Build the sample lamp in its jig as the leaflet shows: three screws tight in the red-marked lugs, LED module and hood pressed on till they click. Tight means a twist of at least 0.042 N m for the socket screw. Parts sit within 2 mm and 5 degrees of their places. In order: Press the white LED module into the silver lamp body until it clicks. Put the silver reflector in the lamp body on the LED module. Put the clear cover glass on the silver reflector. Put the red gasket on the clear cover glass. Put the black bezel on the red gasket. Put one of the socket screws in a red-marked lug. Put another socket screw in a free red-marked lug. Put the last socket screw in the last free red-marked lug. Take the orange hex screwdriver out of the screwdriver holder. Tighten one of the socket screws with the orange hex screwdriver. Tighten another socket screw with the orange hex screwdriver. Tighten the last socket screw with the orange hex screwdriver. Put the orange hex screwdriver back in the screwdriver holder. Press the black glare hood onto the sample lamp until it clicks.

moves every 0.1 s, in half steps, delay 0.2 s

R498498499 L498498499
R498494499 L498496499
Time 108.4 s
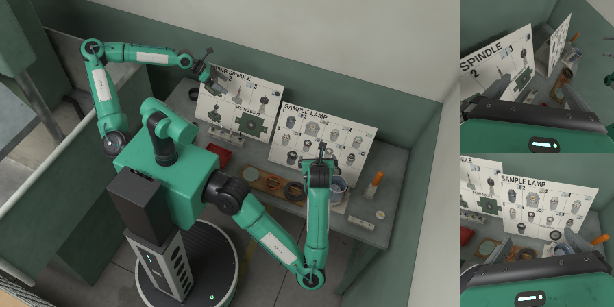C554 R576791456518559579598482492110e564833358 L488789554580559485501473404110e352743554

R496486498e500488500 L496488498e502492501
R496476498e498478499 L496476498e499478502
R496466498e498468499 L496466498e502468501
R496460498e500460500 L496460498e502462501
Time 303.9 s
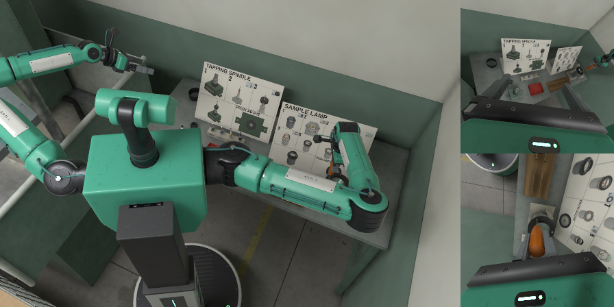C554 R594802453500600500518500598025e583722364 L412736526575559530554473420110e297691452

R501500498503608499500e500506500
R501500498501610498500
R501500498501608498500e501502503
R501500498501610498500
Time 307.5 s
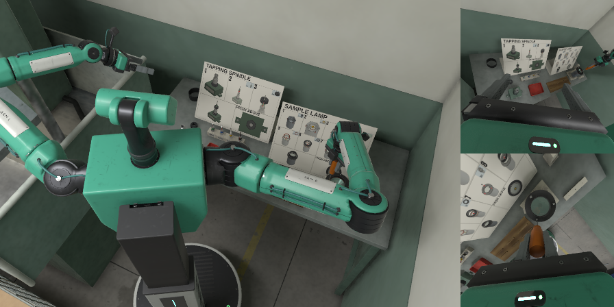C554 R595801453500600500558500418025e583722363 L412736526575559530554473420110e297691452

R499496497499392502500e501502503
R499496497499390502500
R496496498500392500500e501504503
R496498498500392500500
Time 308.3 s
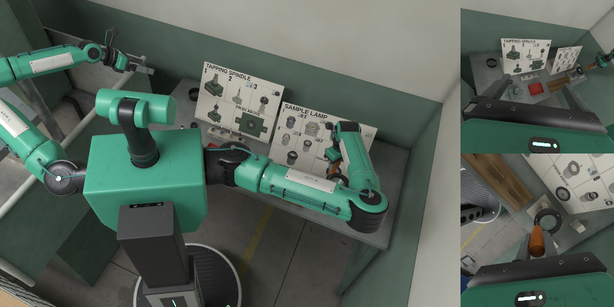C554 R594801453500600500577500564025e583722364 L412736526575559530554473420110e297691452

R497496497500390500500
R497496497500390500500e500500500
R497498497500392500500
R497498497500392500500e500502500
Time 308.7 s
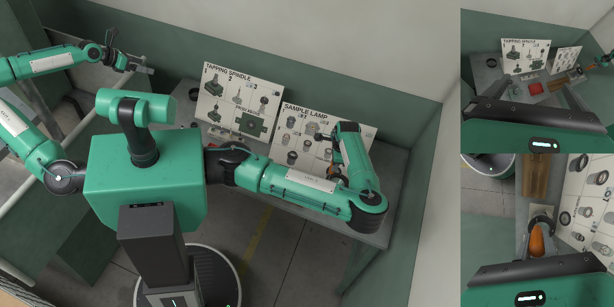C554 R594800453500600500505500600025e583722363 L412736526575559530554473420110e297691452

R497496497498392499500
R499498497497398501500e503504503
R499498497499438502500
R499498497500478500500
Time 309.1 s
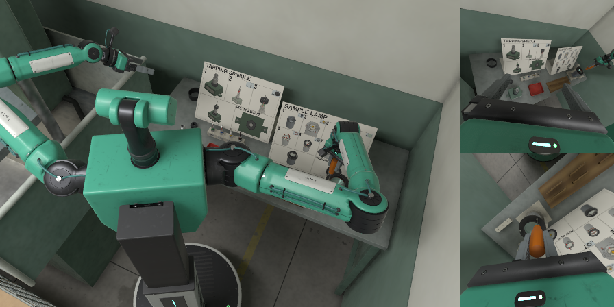C554 R594800453500600500431500572025e583722363 L412736526575559530554473420110e297691452

hold
hold
R496502498500508500500
R496506498500524500500
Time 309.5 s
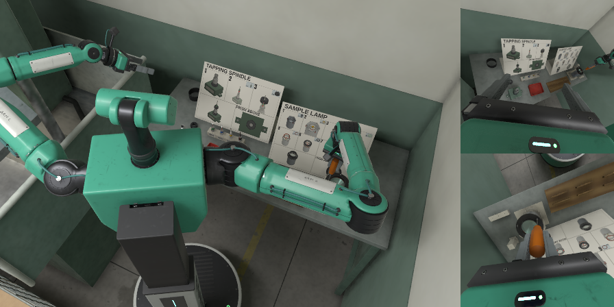C554 R594801453500600500419500558025e583723363 L412736526575559530554473420110e297691452

R499504497501558498500
R498502499503590499500e501504503
R498500499503604499500
R500500500503608499500e501504503
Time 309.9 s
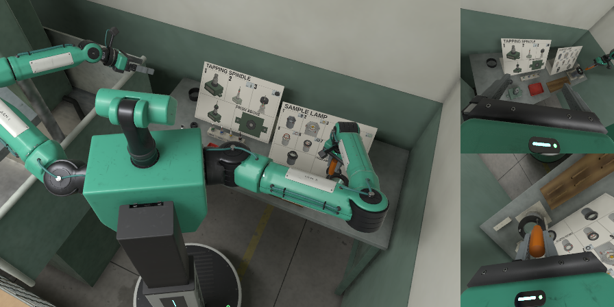C554 R594802453500600500441500580025e583722364 L412736526575559530554473420110e297691452

R500500500503608499500
R500500500503610499500e501506503
R501500498503608499500
R501500498503610499500e500504500
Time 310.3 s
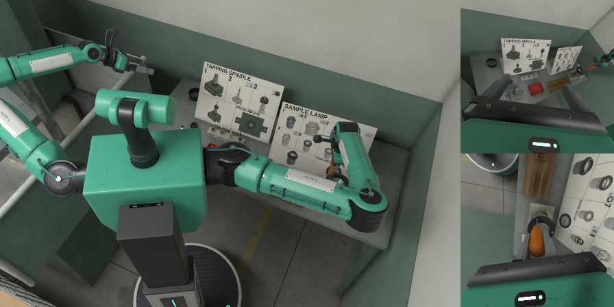C554 R594802453500600500518500598025e583722364 L412736526575559530554473420110e297691452

R501500498503608499500
R501500498501608498500e501504498
R501500498501610498500
R501500498501610498500e501502498
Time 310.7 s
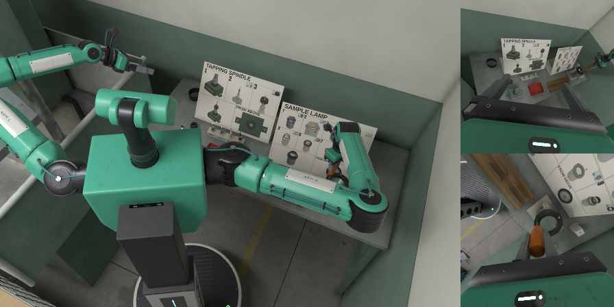C554 R594802453500600500584500554025e583723364 L412736526575559530554473420110e297691452

R502500496501608498500
R500500496501608498500e500502500
R500500496502610496500
R500500496501608498500e500500500
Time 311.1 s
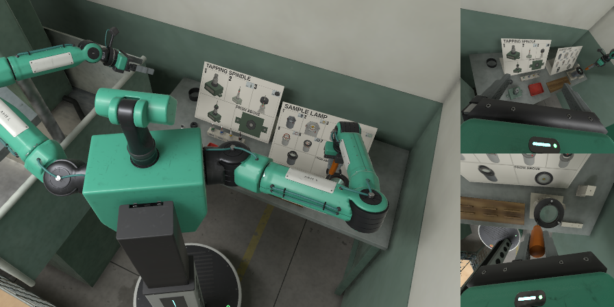C554 R594802453499600500597501474025e584723364 L412736526575559530554473420110e297690452

R500500496501608498500
R499500497501610498500e501504503
R499500497501608498500
R499500497501608498500e501502503
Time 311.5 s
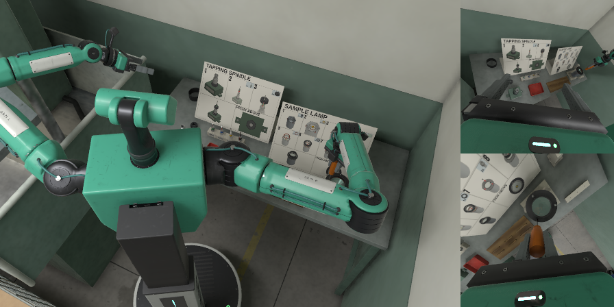C554 R594802453500600500547500412025e583723364 L412736526575559530554473420110e297691452

R497500497501608498500
R497500497501608498500e500502500
R497500497501608498500
R499500497500610500500e502504501
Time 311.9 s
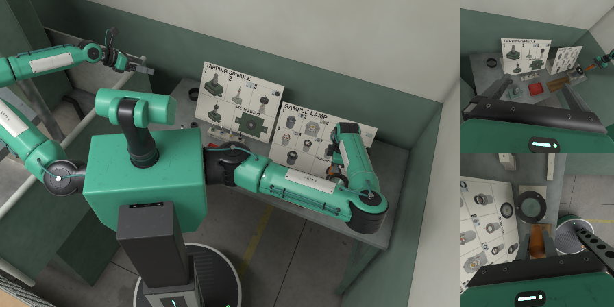C554 R594802453500600500467500406025e583723363 L412736526575559530554473420110e297691452

R499500497500608500500
R496500498500602500500e502502501
R497500497501562498500
R497500497500522500500
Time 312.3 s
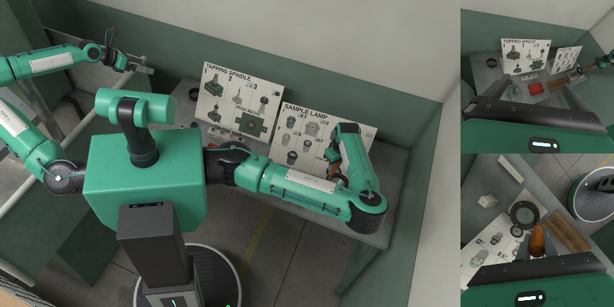C554 R594802453500600500409500460025e583723363 L412736526575559530554473420110e297690452

hold
hold
R499494497500490500500
R499490497500474500500
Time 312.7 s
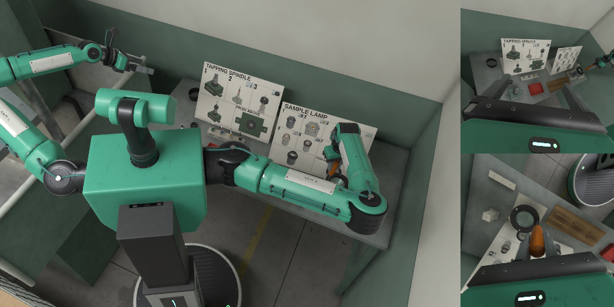C554 R594802453500600500402500478025e583723363 L412736526575559530554473420110e297691452

R499490497500442500500e500500500
R497494497500408500500e500502500
R499496497500394500500
R501498498500392500500e501500503
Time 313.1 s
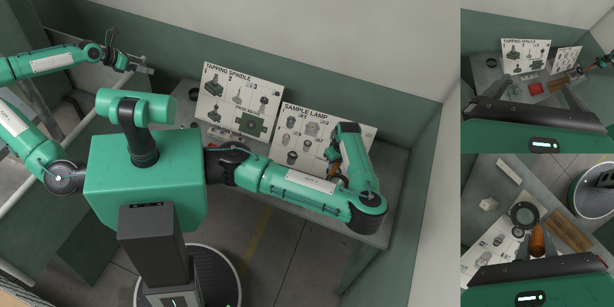C554 R594801452500600500414500448025e583723363 L412736526575559530554473420110e297691452

R500498500500394500500
R498496499500390500500e501502503
R499496497500390500500e501504503
R499498497500392500500
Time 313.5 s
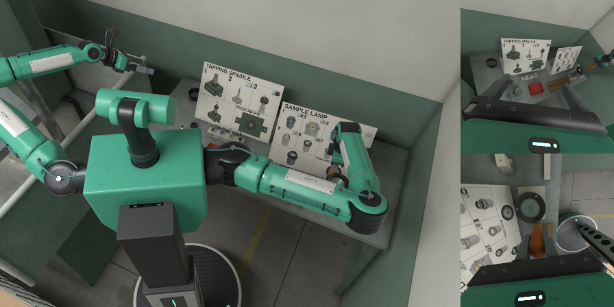C554 R595801453500600500480500402025e583723363 L412736526575559530554473420110e297691452

R498498499500392500500e502500505
R498498499500392500500e502508505
R498498499500392500500
R498496499500392500500e501500503
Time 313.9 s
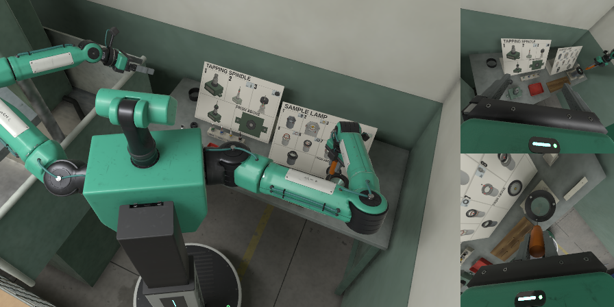C554 R595801453500600500558500419025e583723363 L412736526575559530554473420110e297691452

R496496498499392502500
R496498498499392502500e502504501
R499498497500392500500
R499498497500392500500e501502503
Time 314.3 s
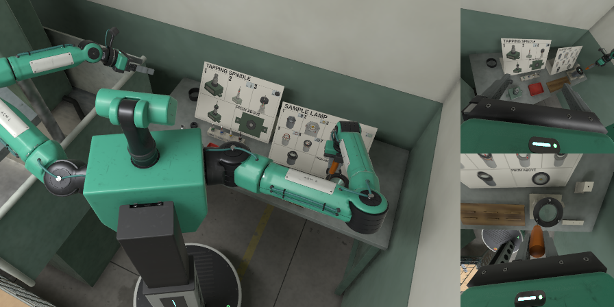C554 R594801453500600500599500487025e583723363 L412736526575559530554473420110e297691452

R496498498500392500500
R496496498500390500500e501502503
R497496497500390500500
R497498497499390502500e501502503
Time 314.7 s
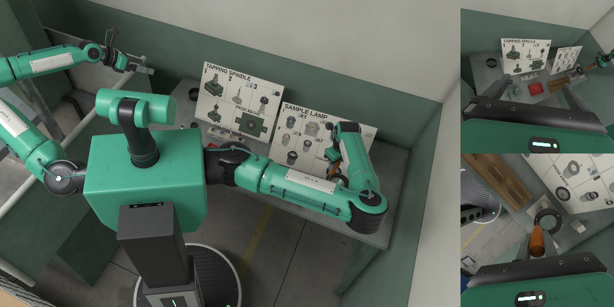C554 R594801453500600500577500564025e583723363 L412736526575559530554473420110e297691452

R497498497497392501500
R497496497500392500500e500502500
R497496497500392500500e500502500
R497498497500390500500e501502503
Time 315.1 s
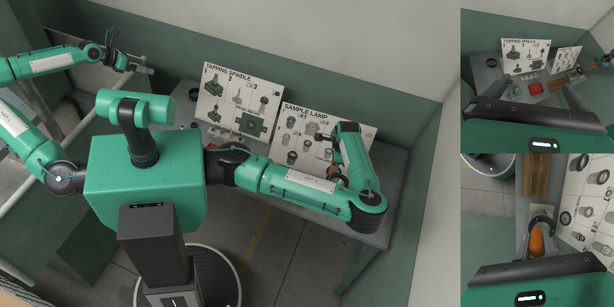C554 R594801453500600500505500600025e583723364 L412736526575559530554473420110e297691452

R497498497498392499500e502502501
R497498497500400500500
R497498497499436502500
hold
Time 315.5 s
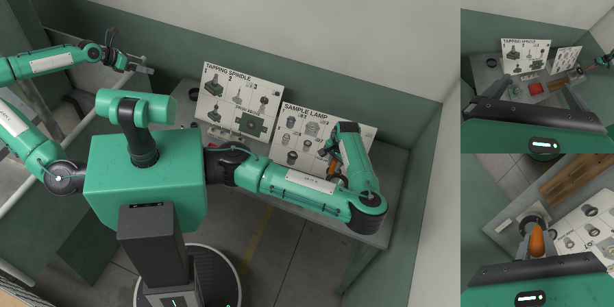C554 R594801453500600500431500572025e583723363 L412736526575559530554473420110e297691452

R499496497500496500500
hold
hold
R498504499501510498500
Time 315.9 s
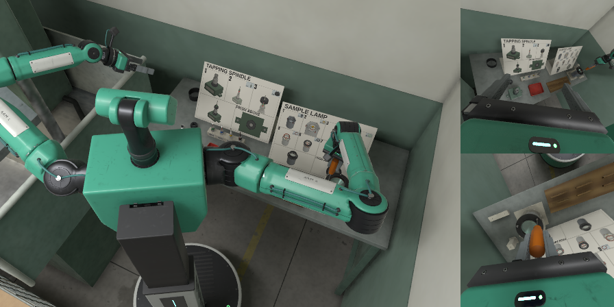C554 R594801453500600500418500558025e583723363 L412736526575559530554473420110e297691452

R498508499501524498500e502508501
R498504499500558500500e503510503
R498500499500590500500
R498500499501606498500e502500505
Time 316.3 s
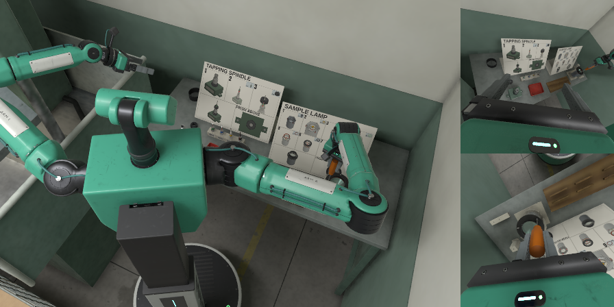C554 R594802453500600500427500568025e583723363 L412736526575559530554473420110e297691452

R498500499503608499500
R499500497503608499500e500502500
R501500498503610499500
R501500498503610499500e500504500
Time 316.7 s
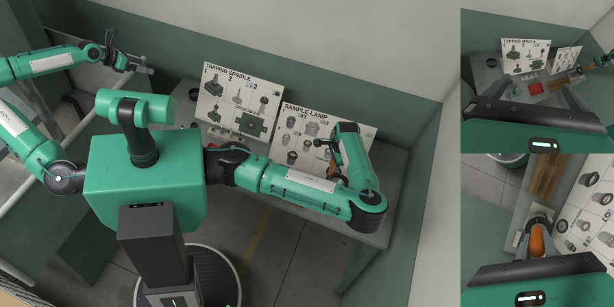C554 R594802453500600500497500600025e583723364 L412736526575559530554473420110e297691452

R500500500501608498500
R501500498501608498500e501504503
R501500498503608499500
R501500498503608497500e499504497
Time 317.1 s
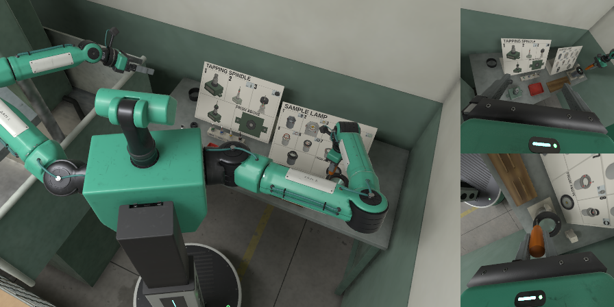C554 R594802453500600499572501570025e584723364 L412736526575559530554473420110e297691452

R501500498502608496500
R502500496501608498500e500504496
R502500496503608499500
R500500496501610498500e500502500
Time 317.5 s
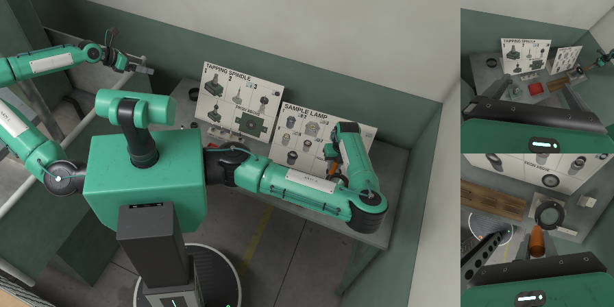C554 R594802453500600500600500495025e584724364 L412736526575559530554473420110e297691452

R499500497501610498500
R499500497501608498500e500502500
R499500497501608498500
R499500497501610498500e501502503
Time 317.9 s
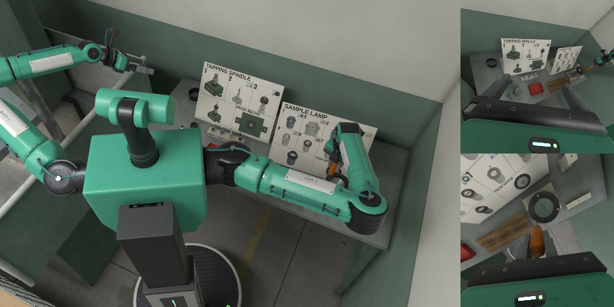C554 R594802453499600500564501423025e583724363 L412736526575559530554473420110e297691452

R499500497501610498500
R499500497501608498500e501502503
R499500497501608498500
R497500497501608498500e501504503
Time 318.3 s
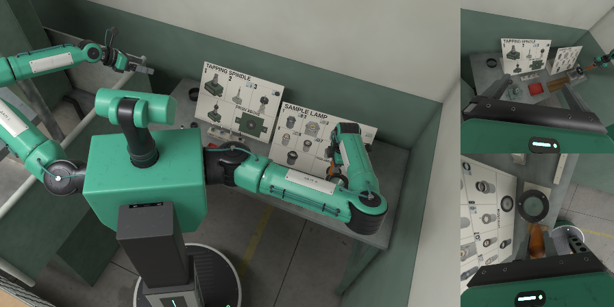C554 R594802453500600500487500401025e583724363 L412736526575559530554473420110e297691452

R497500497501608498500
R499500497500608500500e502504505
R499500497500600500500
R496500498500564500500
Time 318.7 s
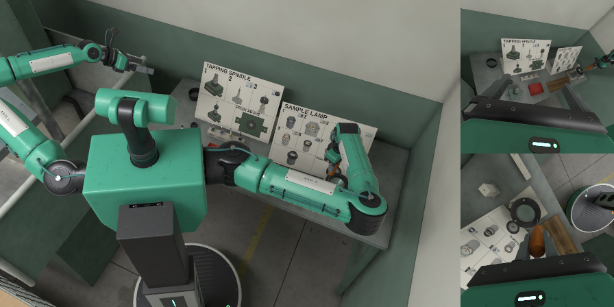C554 R594802453500600500418500442025e583724363 L412736526575559530554473420110e297690452

hold
hold
R499500497500500500500
hold
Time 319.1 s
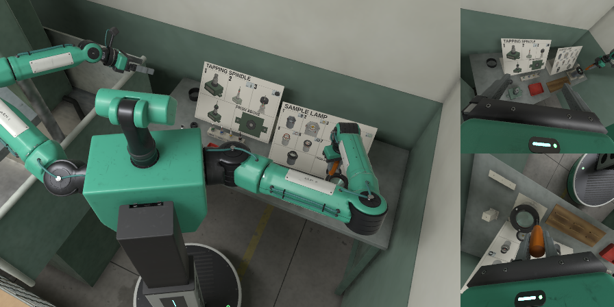C554 R594802453500600500403500478025e583724363 L412736526575559530554473420110e297691452

hold
R497494497500490500500
R497490497500474500500e500504500
R499490497500440500500e500506500
R498494499500410500500e501502503
R499496497500394500500
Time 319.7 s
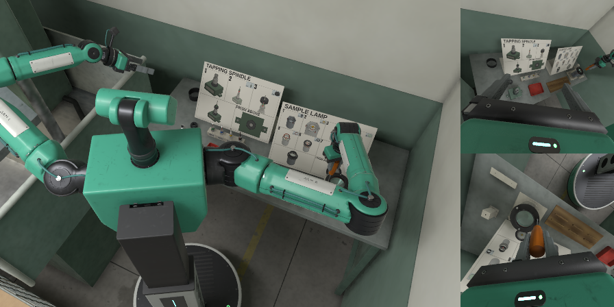C554 R594801452500600500405500469025e583724363 L412736526575559530554473420110e297691452

R499496497500392500500e501498503
R501498498500392500500
R500498500500392500500e502500505
R498498499500390500500e501502503
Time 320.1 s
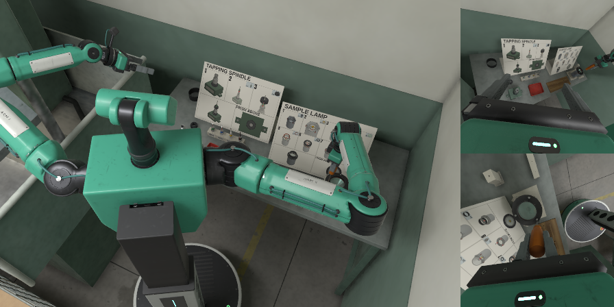C554 R594801452500600500451500413025e583724363 L412736526575559530554473420110e297691452

R498496499500392500500e501504503
R499496497500392500500
R498498499500392500500e502502505
R498498499499392502500
